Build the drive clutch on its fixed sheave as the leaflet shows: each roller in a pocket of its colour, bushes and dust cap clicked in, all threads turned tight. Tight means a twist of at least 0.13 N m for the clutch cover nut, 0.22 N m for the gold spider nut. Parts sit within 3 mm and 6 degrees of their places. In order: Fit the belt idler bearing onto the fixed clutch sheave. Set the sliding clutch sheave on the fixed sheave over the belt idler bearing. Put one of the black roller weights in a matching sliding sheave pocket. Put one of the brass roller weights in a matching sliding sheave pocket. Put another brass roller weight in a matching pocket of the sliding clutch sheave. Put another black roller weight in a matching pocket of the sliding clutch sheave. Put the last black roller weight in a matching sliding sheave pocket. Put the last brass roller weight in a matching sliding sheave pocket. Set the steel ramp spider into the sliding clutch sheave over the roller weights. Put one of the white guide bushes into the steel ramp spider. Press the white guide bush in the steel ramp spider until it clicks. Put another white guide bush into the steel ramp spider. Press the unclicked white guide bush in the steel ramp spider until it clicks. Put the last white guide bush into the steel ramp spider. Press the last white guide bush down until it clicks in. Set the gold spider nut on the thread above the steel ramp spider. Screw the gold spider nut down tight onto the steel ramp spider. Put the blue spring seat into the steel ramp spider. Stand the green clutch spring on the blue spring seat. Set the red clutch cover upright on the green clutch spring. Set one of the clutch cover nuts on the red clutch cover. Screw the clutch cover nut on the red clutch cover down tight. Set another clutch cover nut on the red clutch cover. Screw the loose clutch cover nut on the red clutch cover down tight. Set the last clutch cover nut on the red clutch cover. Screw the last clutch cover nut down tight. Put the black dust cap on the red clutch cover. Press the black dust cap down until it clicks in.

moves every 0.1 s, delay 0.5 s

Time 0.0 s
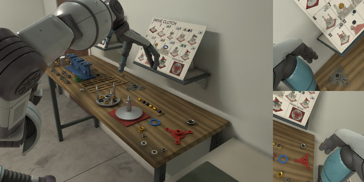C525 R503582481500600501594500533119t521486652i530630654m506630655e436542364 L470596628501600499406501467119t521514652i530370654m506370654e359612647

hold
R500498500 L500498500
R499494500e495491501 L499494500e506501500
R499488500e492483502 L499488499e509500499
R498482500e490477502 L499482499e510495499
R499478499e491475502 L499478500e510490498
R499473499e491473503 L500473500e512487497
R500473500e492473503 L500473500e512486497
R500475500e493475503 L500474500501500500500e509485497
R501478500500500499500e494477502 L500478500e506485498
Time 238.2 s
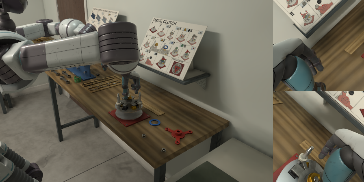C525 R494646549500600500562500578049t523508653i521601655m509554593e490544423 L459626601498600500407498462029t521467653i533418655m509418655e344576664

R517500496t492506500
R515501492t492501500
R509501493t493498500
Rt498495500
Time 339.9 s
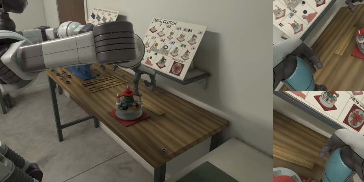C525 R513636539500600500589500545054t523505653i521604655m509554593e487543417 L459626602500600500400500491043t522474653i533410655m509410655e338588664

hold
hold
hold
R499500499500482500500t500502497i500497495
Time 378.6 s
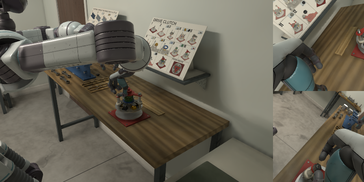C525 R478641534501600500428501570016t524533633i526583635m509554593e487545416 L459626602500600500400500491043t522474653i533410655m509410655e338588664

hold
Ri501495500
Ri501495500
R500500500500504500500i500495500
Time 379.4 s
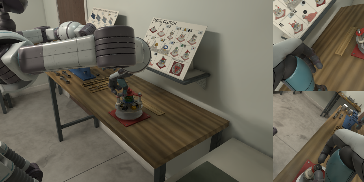C525 R478641534501600500428501570010t524533633i527573635m509554593e487546415 L459626602500600500400500491043t522474653i533410655m509410655e338588664

R501500499500519500500t501507498i501496497m500500497
R501500500501519500500i501494497m500500496e492493488
R501500500500519500500t501505498i501492496
R501501499500519500500t502506498m500500498
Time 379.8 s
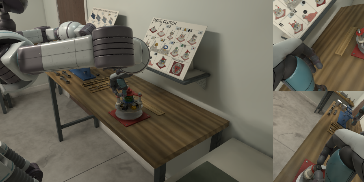C525 R478641534500600500444501583007t524534633i527568636m509554593e485545411 L459626602500600500400500491043t522474653i533410655m509410655e338588664

R501501500500519499500
R501501500500519499500
R501501499500519500500t503507497i502491496m500500499
R500501499500519500500t503508496m500500498e493468513
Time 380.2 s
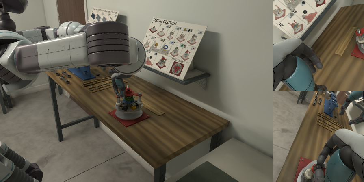C525 R479641534500600500464500593005t523536634i528569635m509555589e482541407 L459626602500600500400500491043t522474653i533410655m509410655e338588664

R499501499500519500500e495481506
R499501499500519499500t503509495i501490495
R499501499500519499500
R500500499500519499500t505510495i501489494m500500499
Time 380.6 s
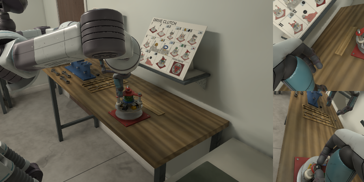C525 R480641533500600499490501600005t522536634i527569635m509555588e479531409 L459626602500600500400500491043t522474653i533410655m509410655e338588664

R500500499500520499500
R499500500500516499500t506511495
hold
Rt506512494i502489494m500500499
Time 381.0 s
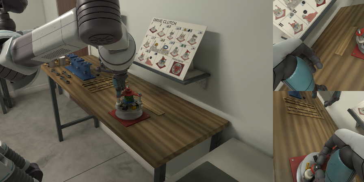C525 R480641533500600499517501599004t521537634i528568635m509555586e478529409 L459626602500600500400500491043t522474653i533410655m509410655e338588664

hold
R498500501500501500500t507514493i503488493
hold
R498500501t507515493i502487493m500500499
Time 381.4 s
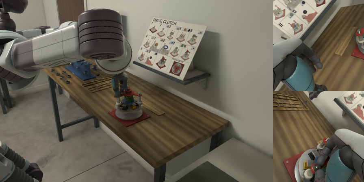C525 R481641532500600499539501592004t520537634i528567635m509555586e479536405 L459626602500600500400500491043t522474653i533410655m509410655e338587664

Ri496486491
Rt508516492i494486490m500500499
hold
hold
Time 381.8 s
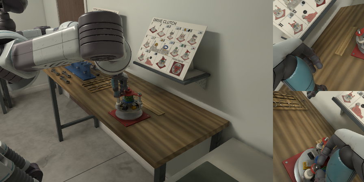C525 R481641532500600500540500592003t521537634i535567636m509555585e479536405 L459626602500600500400500491043t522474653i533410655m509410655e338587664

R500500500500500500500t509517491i502484490m500500499
hold
R499500501t508519490i503483489m500500499
hold
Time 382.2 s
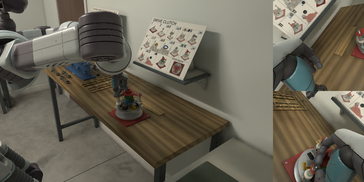C525 R480641532500600500540500592003t521537634i529567636m509555584e479536405 L459626602500600500400500491043t522474653i533410655m509410655e338587664

Rt506515493i503487492
Rt502505498i501495498
Rt500499500i501500500
Ri500501500
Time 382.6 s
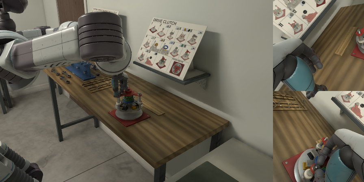C525 R481641532499600500540500592004t523537634i528567636m509555583e479537404 L459626602500600500400500491043t522474653i533410655m509410655e338587664

Rt501499500i500501500
Rt501499500i500501500
Rt502497500i500503500
Rt502493500i499509499m500500503
Rt503491500i498516499m500500506
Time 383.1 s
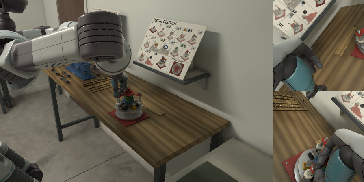C525 R480641532499600500540500592005t521536634i528568636m509555583e479536404 L459626602500600500400500491043t522474653i533410655m509410655e338587664

Rt501494499i498512499m500500507
Rt501500499i499506500m500500506
Rt500504499m500500504
Rt500504500m500500503
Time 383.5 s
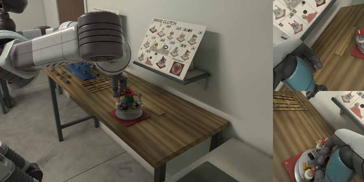C525 R480641532499600500540500592009t522534634i528570636m509555583e479537404 L459626602500600500400500491043t522474653i533410655m509410655e338587664

Rt500504500
hold
hold
R500500500500498500500t500501500
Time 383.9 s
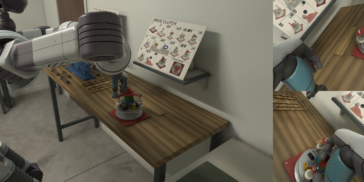C525 R480641532500600500540500592021t524528633i526584635m509554590e479537404 L459626602500600500400500491043t522474653i533410655m509410655e338587664

R499501501499489500500e499484508
R497501501499478500500e495460522
R497500502500474500500
R499500502500479500500
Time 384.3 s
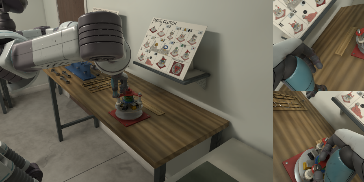C525 R480641532500600500540500592017t524532633i526584635m509554593e479537404 L459626602500600500400500491043t522474653i533410655m509410655e338587664

R501498502500484500500e496470524
R501499501500486500500
R500501500500486501500
R500501499500486501500t500501500
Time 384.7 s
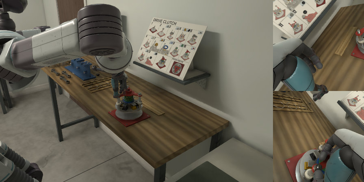C525 R480642532500600499521501598016t524533633i526583635m509554593e477524412 L459626601500600500400500491043t522474653i533410655m509410655e338588664

R499501500500482500500
R498500501500475500500
R497500502500469500500
R498499501500465501500
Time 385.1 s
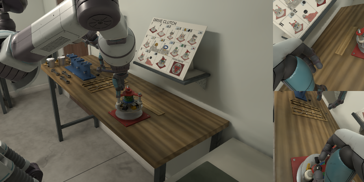C525 R479641533501600499495501600016t524532633i526583635m509554593e478522415 L459626602500600500400500491043t522474653i533410655m509410655e338587664

R499499501500465501500
R499500501500477501500
hold
hold
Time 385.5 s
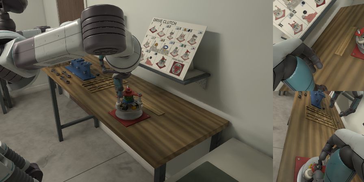C525 R479641533501600499468501595016t524533633i526583635m509554593e482540408 L459626602500600500400500491043t522474653i533410655m509410655e338587664

hold
R500500500
hold
Rt500503500i500496500
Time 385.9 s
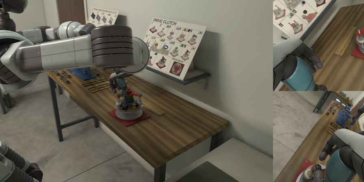C525 R478641534500600500435500576016t524533633i526583635m509554593e486545413 L459626602500600500400500491043t522474653i533410655m509410655e338587664

R501500500t500504500i500495500
Rt500499500
Ri501495500
Ri501495500
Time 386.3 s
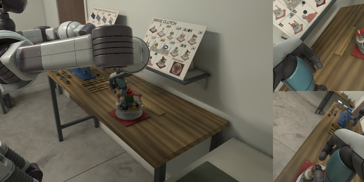C525 R478641534500600500435500576016t524533633i526583635m509554593e486545413 L459626602500600500400500491043t522474653i533410655m509410655e338587664

Rt500499500i501495500
Ri500495500
Ri500495500
R501500500500504500500i501495500
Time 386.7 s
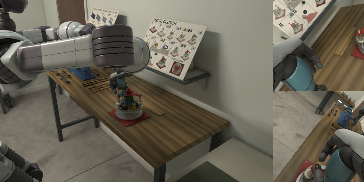C525 R478641534500600500435500576012t524534633i526579635m509554593e486545413 L459626602500600500400500491043t522474653i533410655m509410655e338587664

R501500500500511500500i501495500
R501500500500516500500i501495500
R501499499501517499500t500503499i500498499
R501500499501518499500t501512496i502491494m500500497
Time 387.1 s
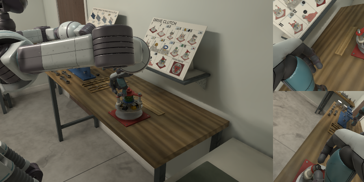C525 R478641534500600500435500576010t524533633i527572635m509554593e486545413 L459626602500600500400500491043t522474653i533410655m509410655e338587664

R502500499500518500500t502521491i503484488m500499496e492485493
R501500499500517500500t503525489i505478484
R501501500500517500500i504477483m500500496
R501501500500518500500t503526487i505473482m500500496
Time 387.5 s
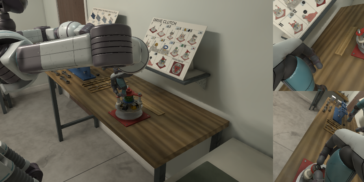C525 R479641534500600499448500585008t524533633i528567636m509554593e484543410 L459626602500600500400500491043t522474653i533410655m509410655e338587664

R502501500500518500500i506473481m500500496
R502501500500518500500m500500496e490454521
R502502500500518499500
R502502499500514499500t505527485m500500496e488447536
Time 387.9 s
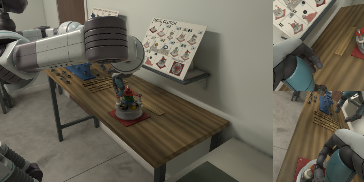C525 R479641533500600500470500595004t524537633i528568636m509554589e481537408 L459626602500600500400500491043t522474653i533410655m509410655e338588664

R501502499500509500500
R502502499500506501500m500501497
R501501499500498500500e501503498
R501501500e502507495
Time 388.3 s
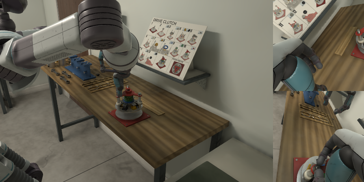C525 R480640533500600500498500600004t523537634i527568637m509554583e477519416 L459626601500600500400500491043t522474653i533410655m509410655e338588664

Re502506497
hold
hold
Lt500501500i500499500
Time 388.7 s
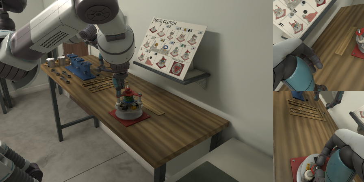C525 R480640533500600500505500600004t522537634i527568637m509555580e475513420 L459626602500600500400500491043t522474653i533410655m509410655e338587664

R501501500500501500500 Lt500506501i499492502m500507496
Lt499519502i495478502m499526479
Lt500531501i492469500m499532460
Lt500531498i491472497m500524451
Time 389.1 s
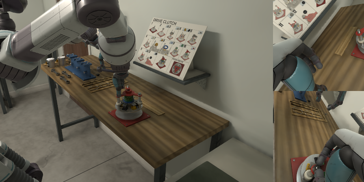C525 R480640533500600500502500600004t523537634i527568637m509555579e476514419 L459626602500600500400500491043t522474653i533410655m509410655e338587664

Lt501522497i493482496m501511461
Lt500511497i496492497m501503483
Lm500502492
Lm500501496
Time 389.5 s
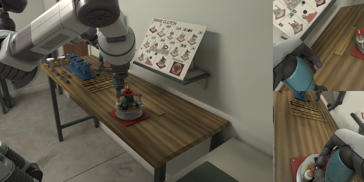C525 R480640533500600500503500600004t523537634i527568637m509555579e475514419 L459626602500600500400500491054t521485655i531395657m508428642e338587664

hold
hold
hold
hold
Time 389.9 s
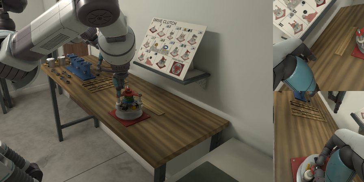C525 R480640533500600500503500600004t523537634i527568637m509555579e476514419 L459626602500600500400500491084t521513652i522373654m508445597e338587664

hold
hold
R501500500t504517492i504482489 L501504508500495500500t500492502i499503501
R501498500t501503499i501497498 L503507517500490500500t500488502i499507501
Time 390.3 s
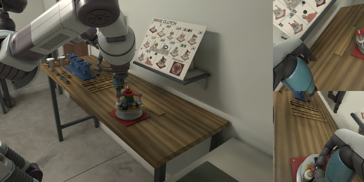C525 R480640533500600500503500600004t523537634i527568637m509555579e476514419 L459626602500600500400500491083t521513652i522374654m508446593e338587664

R501488500t500499500i500501500 L504511526500486500500t500486501i499509500
R503477498 L505512532500483500500t500487500i500509499
R511473487t500498500i500502500m500500501 L505514534501481500500t500490500i500506499
R521477475t501497499i499508499m500499506 L505514533501480500500t500490500i500506499
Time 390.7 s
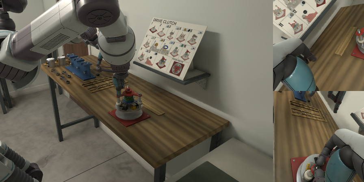C525 R480640533500600500503500600004t522537634i527568637m509555579e475514419 L459626603500600500401500489082t521512652i522374654m508446593e337587664

R530486464500500500500t501495499i499511498m500500507 L507515533501480500500t500491498i500508500e502504499
R536493460t501493500i498512499m500500508 L508514534501480500500t501490491i500510496
R537497459t501494500i499509499m500500507 L507515535501480500500t502489484i501511490
R537496459t500498500m500500506 L505516535501480500500t502491482i502510485
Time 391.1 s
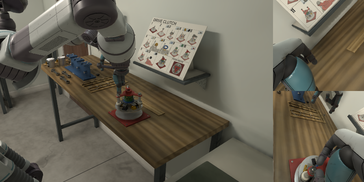C525 R482632530501600500503500600006t523536634i527569637m509555580e473517410 L461632617500600499407500463057t521494653i521387655m508446593e336590664

R537495459t500501500i500502500 L505515535501480500500t502494488i503509485
R536495459t500503500e484545471 L505514534501481500500t501494494i503509490
R532497464e488539480 L505513530501483500500t500494499i502509496e509503498
R528498469t500503500e491523488 L505512526501485500500t500494500i501509499
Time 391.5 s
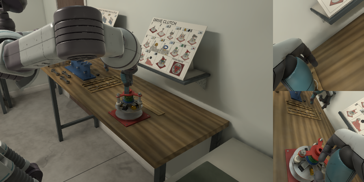C525 R497628514500600501503499600019t524529633i526582635m509554590e467537387 L464638630500600499421500439036t523480642i522401648m508446593e337592663

R524498473t500502500e493501494 L505510525501486500500t500493500i500505500
R520497476e493488496 L505512529501484500500t500503500i500502499
R516497481e495491497 L505514533501482500500t500496498i501508497m500500497
R509500489499499500500e499497500 L505516534500481500500t500501500i500501500m500499500
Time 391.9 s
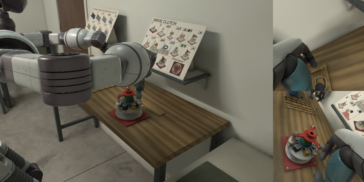C525 R509627500500600501503499600017t524531633i526584635m509555592e460558374 L466643642500600499437499422024t524473633i525412635m508446593e340595663

Re500499500 L506514534501480500500t500497500m500500501
R500501499499500500500 L506516534501480500500t500498500i500500501m500500501
L506514534501480500500t500498500i500498500m500500501
L506514534501481500500i500499500
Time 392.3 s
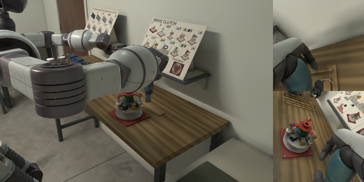C525 R517626490500600501503499600016t524533633i526584635m509555592e458558371 L468648654500600499456499410018t524471633i526418634m508446592e344596661

L506514534501481500500
L506514534501480500500
L506515534501480500500e524502491
L506514534501481500500e525502490
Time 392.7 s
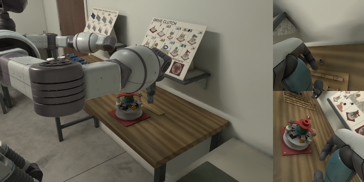C525 R518625489500600500503500600016t524533633i526584635m509555592e458557372 L470654668500600499483499401014t524467633i526419635m508446593e350599659

L506513531501483500500e525503489
L505510524501486500500
L503507517501490500500
L501503509501495500500
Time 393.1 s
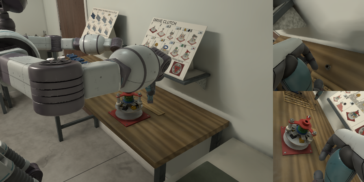C525 R518626489500600500503500600016t524533633i526584635m509555592e458557372 L473660684500600499514499401014t524467633i526418635m508446593e359602655

R500500500
hold
L500500500
hold
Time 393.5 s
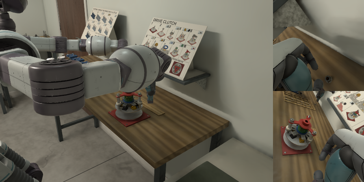C525 R518626489500600500503500600016t524533633i526584635m509555592e457557372 L474664693500600499532499405014t524467633i526418635m508446593e368603651

hold
L501509500500499500500
L502518500500497500500
L503526500
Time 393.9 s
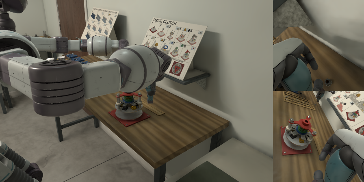C525 R518626489500600500503500600016t524533633i526584635m509555592e458557372 L474664693500600500532500405014t524467633i526418635m508446593e368603651

L503527500501498500500
L502523499
L500517499
L500508500
hold
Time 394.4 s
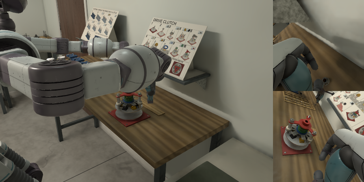C525 R518626489500600500503500600016t524533633i526584635m509555592e458557372 L475670693500600500535500406014t524467633i526418635m508446593e370606649

hold
hold
L500501500
L500503501e501497500
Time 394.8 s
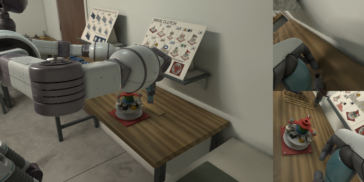C525 R518625489500600500503500600016t524533633i526584635m509555592e458557372 L476678693500600500536500407014t524467633i526418635m508446593e372609647

L500504501
L500500500
hold
hold
hold
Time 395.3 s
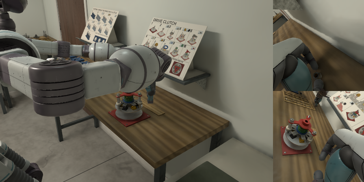C525 R518626489500600500503500600016t524533633i526584635m509555592e458557372 L476678693500600500536500407014t524467633i526418635m508446593e372609647

Li499499501
hold
Li500500501
Lt500496500i500504500
Lt500495500i501505500
